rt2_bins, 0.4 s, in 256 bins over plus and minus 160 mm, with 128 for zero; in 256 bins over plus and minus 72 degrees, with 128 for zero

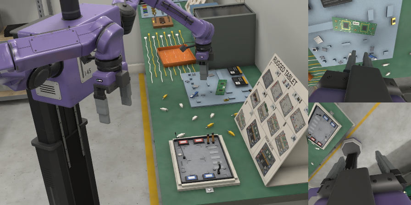R 369 -248 333, 0 0 -100, 0 -100 0, 94. L 273 533 79, 0 -1 -100, 23 -97 1, 24. Base. Camera 1003 -1065 882, -47 75 -46, 87 49 -8

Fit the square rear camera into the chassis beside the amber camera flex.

0 128 128 128 128 128 128 0 92 206 127 128 127 149 190 128 128 128
